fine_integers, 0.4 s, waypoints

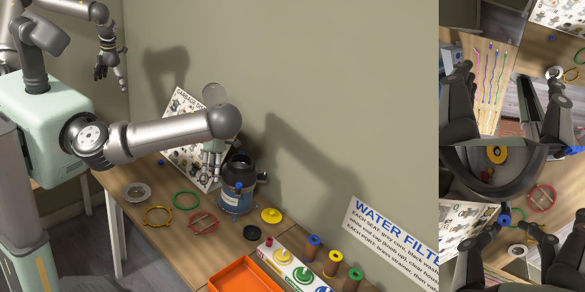R 511 -292 202, 1 1 -100, -81 -58 -2, 27, tips 0 -27 145, 23 102 129, 0 18 146, -23 103 129. L 476 236 348, 0 0 -100, 0 -100 0, 126, tips 0 76 145, 23 -74 147, 0 -74 147, -23 -74 147. Base. Camera -438 -1032 1201, 64 48 -60, 64 -76 7
51063,-29164,20235,-27779,14320,-39,2748,0,-2713,14520,2303,10214,12915,0,1804,14589,-2303,10252,12890,47639,23640,34818,31369,-9,-78,12610,0,7574,14486,2303,-7402,14656,0,-7403,14656,-2303,-7403,14656,0,0,0

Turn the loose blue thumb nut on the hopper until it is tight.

52214,-31349,20181,-27810,14395,5,1799,0,-2302,14452,2303,10203,12909,0,2259,14685,-2303,10211,12936,47730,23710,34780,31372,-6,-69,12610,0,7574,14486,2303,-7402,14656,0,-7403,14656,-2303,-7403,14656,0,0,0
